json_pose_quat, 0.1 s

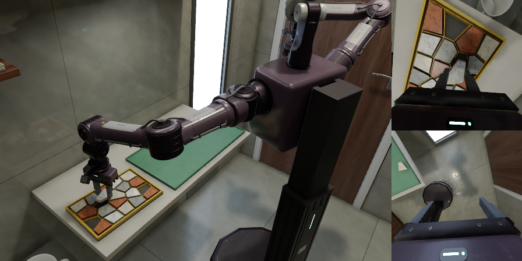R 355 -364 313, 0 0 -100, 0 -100 0, 110. L 288 643 51, 0 0 -100, 81 58 0, 37. Base. Camera -572 862 908, 67 -48 -56, -56 -82 3
{"right": {"position": [0.355, -0.364, 0.313], "rotation": [0.000, -1.000, 0.000, 0.001], "gripper": 0.110}, "left": {"position": [0.288, 0.643, 0.051], "rotation": [0.002, 0.457, 0.890, 0.000], "gripper": 0.037}, "base": [0.000, 0.000, 0.000]}

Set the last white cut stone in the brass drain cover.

{"right": {"rotation": [0.001, -1.000, 0.000, 0.000]}, "left": {"position": [0.285, 0.655, 0.049], "rotation": [0.001, 0.449, 0.894, -0.001], "gripper": 0.029}}
